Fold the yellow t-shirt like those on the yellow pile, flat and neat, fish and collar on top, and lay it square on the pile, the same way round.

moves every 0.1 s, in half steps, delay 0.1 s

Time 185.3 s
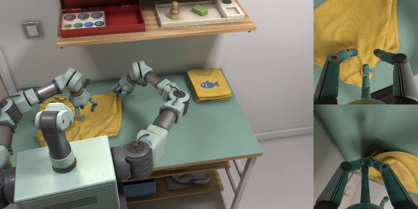C545 R451783558452584526470513405001t500494647i502507647m489504641e520730484 L417774514508598517598489519044t500531647i526485646m474485647e354725462

L595530465485476495500
L592536467485478495500
L584542471487480496500
L573542475489482496500
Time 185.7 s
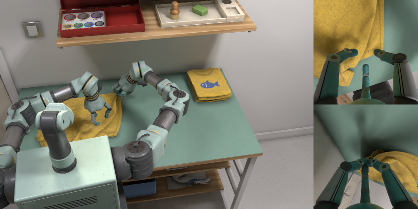C545 R451783558452584526470513405001t500494647i502507647m489504641e520730484 L433780508509599509594489533044t500531647i526485646m474485647e368729464

L561542479491486497500
L544538484493490497500e546518498
L528536489494496499500e534506498
L517532491
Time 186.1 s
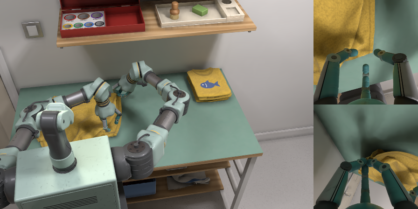C545 R451783558452584526470513405001t500494647i502507647m489504641e520730484 L443786505510599504591490541044t500531647i526485646m474485647e379733464

L511528494498500500500
L507526495
L505524495498500500500
L503522495
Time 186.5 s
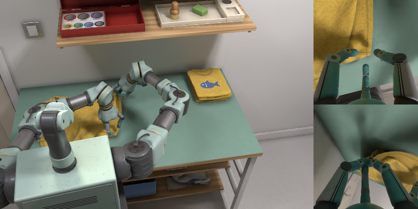C545 R451783558452584526470513405001t500494647i502507647m489504641e520730484 L446793504509600502590491542044t500531647i526485646m474485647e382735464

L503518495
L502516498500500502500
L500512498
hold
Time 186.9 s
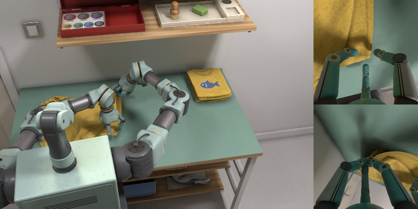C545 R451783558452584526470513405001t500494647i502507647m489504641e520730484 L447796504509600501591492542044t500531647i526485646m474485647e383737463

L497502496
hold
hold
hold
hold
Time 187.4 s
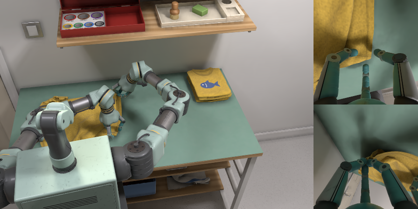C545 R451783558452584526470513405001t500494647i502507647m489504641e520730484 L447797504508600501591492541044t500531647i526485646m474485647e384737463

L500498498
L500502498
L500504498
L499504496
L499504496
L499504496
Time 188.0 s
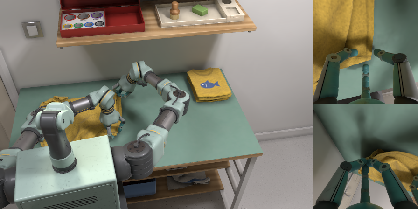C545 R451783558452584526470513405001t500494647i502507647m489504641e520730484 L447798504508600501591492541044t500531647i526485646m474485647e384738463

L498504498
L498504498
hold
L499504496
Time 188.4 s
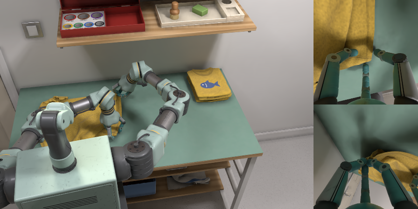C545 R451783558452584526470513405001t500494647i502507647m489504641e520730484 L447800504508600501591492542044t500531647i526485646m474485647e384739463

L499504496
L499504496
L499504496
Li500499501
